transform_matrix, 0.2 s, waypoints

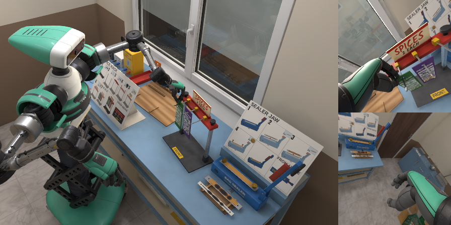R 436 -452 461, 0 0 -100, 100 1 0, 38, tips 15 21 124, 23 73 126, 6 73 125, -10 40 66, -21 39 59. L 546 216 315, 9 1 -100, -72 -69 -7, 0, tips 14 -41 124, 23 -53 125, 6 -54 125, -10 -43 56, -22 -42 51. Base. Camera 740 -1002 1317, -14 73 -66, 97 23 4
right matrix: -0.014 1.000 0.004 0.436 1.000 0.014 -0.005 -0.452 -0.005 0.004 -1.000 0.461; gripper: 0.038; thumb: 0.015 0.021 0.124; index: 0.023 0.073 0.126; middle: 0.006 0.073 0.125; ring: -0.010 0.040 0.066; little: -0.021 0.039 0.059
left matrix: 0.692 -0.717 0.088 0.546 -0.720 -0.694 0.009 0.216 0.055 -0.070 -0.996 0.315; gripper: 0.000; thumb: 0.014 -0.041 0.124; index: 0.023 -0.053 0.125; middle: 0.006 -0.054 0.125; ring: -0.010 -0.043 0.056; little: -0.022 -0.042 0.051
base: 0.000 0.000 0.000

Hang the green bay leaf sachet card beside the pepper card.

right middle: 0.006 0.074 0.125
left matrix: 0.691 -0.717 0.091 0.550 -0.721 -0.693 0.009 0.219 0.057 -0.072 -0.996 0.314; thumb: 0.016 -0.056 0.118; index: 0.022 -0.044 0.121; middle: 0.005 -0.047 0.121; ring: -0.010 -0.042 0.056; little: -0.021 -0.041 0.051
